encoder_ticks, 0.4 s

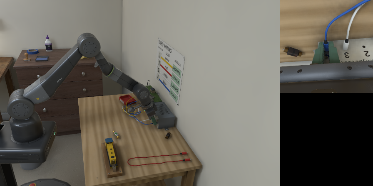R joints -15 57 70 -4 29 7, 739 108 39, 39 7 -92, -19 98 0, 10. Torso joints 464. Base. Camera 532 -1015 815, 9 88 -46, 100 -8 4
1876,2698,2848,2004,2378,2128,10,464,0,0,2048

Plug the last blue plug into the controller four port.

1876,2698,2849,2006,2379,2125,24,464,0,0,2048
